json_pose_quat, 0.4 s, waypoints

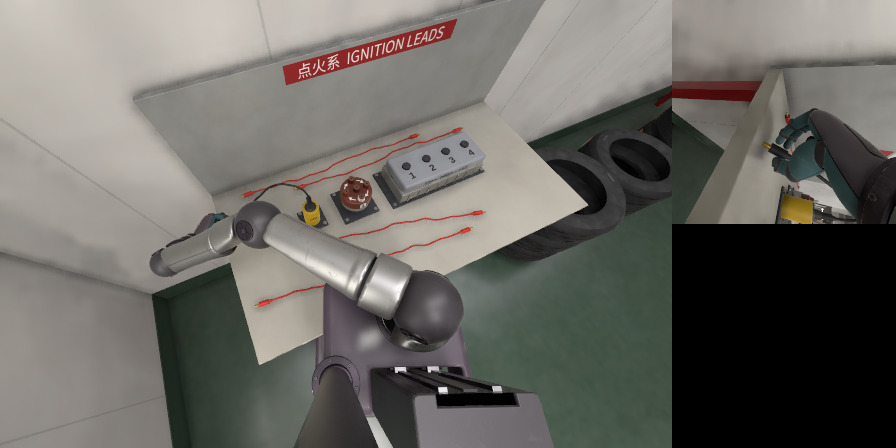R 375 509 33, 28 -68 -68, 95 31 9, 20, tips 15 29 124, 23 63 126, 6 64 126, -10 40 66, -21 39 60. Base. Camera 3 157 837, 43 -1 -90, -2 -100 0
{"arm": {"position": [0.375, 0.509, 0.033], "rotation": [0.347, 0.551, 0.731, -0.202], "gripper": 0.020, "thumb": [0.015, 0.029, 0.124], "index": [0.023, 0.063, 0.126], "middle": [0.006, 0.064, 0.126], "ring": [-0.010, 0.040, 0.066], "little": [-0.021, 0.039, 0.060]}, "base": [0.000, 0.000, 0.000]}

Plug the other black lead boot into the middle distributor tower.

{"arm": {"position": [0.375, 0.509, 0.032], "gripper": 0.000, "thumb": [0.015, 0.032, 0.124], "index": [0.024, 0.057, 0.126], "middle": [0.006, 0.055, 0.126], "ring": [-0.010, 0.040, 0.065]}}
